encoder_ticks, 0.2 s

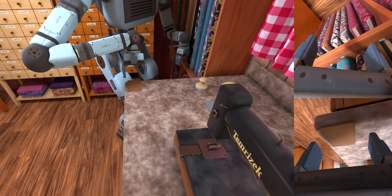R joints 28 60 -64 141 27 -104 115, 348 -311 983, 30 -30 -91, 71 71 0, 94. L joints -4 28 -33 124 22 -104 43, 336 212 860, 0 0 -100, 0 100 0, 94. Torso joints 416. Camera 836 -800 1391, -50 59 -63, 77 64 -1
2370,2727,1319,3650,2353,870,3354,94,2005,2367,1676,3461,2295,867,2534,94,416

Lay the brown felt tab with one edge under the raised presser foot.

2370,2728,1320,3650,2354,871,3353,94,2005,2367,1676,3461,2295,867,2534,94,416
